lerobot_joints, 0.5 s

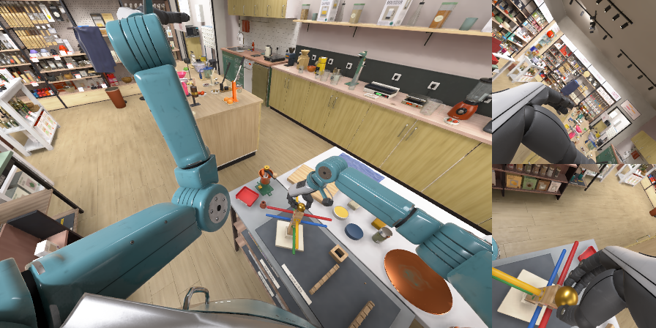R joints 50 29 -61 81 62 -72 -30, 468 -159 289, -6 -31 -95, 33 89 -31, 25, tips 14 25 124, 24 66 126, 6 65 125. L joints 55 -24 8 114 -44 -67 84, 569 267 835, 99 -15 5, -15 -99 0, 96, tips 15 12 123, 21 -106 124, 4 -106 125. Torso joints 691. Base. Camera 92 10 853, 72 9 -69, 13 -99 0
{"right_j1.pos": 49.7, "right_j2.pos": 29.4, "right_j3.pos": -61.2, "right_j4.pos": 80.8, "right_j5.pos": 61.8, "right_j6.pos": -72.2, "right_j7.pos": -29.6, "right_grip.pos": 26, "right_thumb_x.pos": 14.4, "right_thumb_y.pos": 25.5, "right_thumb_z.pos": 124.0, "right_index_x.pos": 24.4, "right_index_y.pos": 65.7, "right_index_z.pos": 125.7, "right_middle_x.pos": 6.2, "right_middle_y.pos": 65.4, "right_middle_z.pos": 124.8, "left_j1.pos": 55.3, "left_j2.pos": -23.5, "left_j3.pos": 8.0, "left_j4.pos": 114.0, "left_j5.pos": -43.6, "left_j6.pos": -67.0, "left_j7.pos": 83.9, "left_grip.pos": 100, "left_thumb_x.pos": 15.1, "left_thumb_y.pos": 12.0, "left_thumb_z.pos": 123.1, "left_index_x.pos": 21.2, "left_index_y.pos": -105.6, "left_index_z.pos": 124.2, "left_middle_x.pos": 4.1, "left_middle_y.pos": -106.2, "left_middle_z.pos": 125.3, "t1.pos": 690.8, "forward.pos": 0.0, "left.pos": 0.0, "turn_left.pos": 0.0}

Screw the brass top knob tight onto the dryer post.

{"right_j1.pos": 44.6, "right_j2.pos": 28.5, "right_j3.pos": -56.9, "right_j4.pos": 87.2, "right_j5.pos": 41.2, "right_j6.pos": -77.3, "right_j7.pos": 21.7, "right_grip.pos": 10, "right_thumb_x.pos": 20.1, "right_thumb_y.pos": 56.4, "right_thumb_z.pos": 112.7, "right_index_x.pos": 21.5, "right_index_y.pos": 48.8, "right_index_z.pos": 120.2, "right_middle_x.pos": 5.4, "right_middle_y.pos": 51.7, "right_middle_z.pos": 118.8, "left_j1.pos": 55.4, "left_j2.pos": -23.5, "left_j3.pos": 8.0, "left_j4.pos": 114.0, "left_j5.pos": -43.7, "left_j6.pos": -67.0, "left_j7.pos": 83.9, "left_grip.pos": 100, "left_thumb_x.pos": 15.1, "left_thumb_y.pos": 11.9, "left_thumb_z.pos": 123.1, "left_index_x.pos": 21.2, "left_index_y.pos": -105.6, "left_index_z.pos": 124.3, "left_middle_x.pos": 4.1, "left_middle_y.pos": -106.1, "left_middle_z.pos": 125.3, "t1.pos": 690.8, "forward.pos": 0.1, "left.pos": 0.1, "turn_left.pos": 0.0}
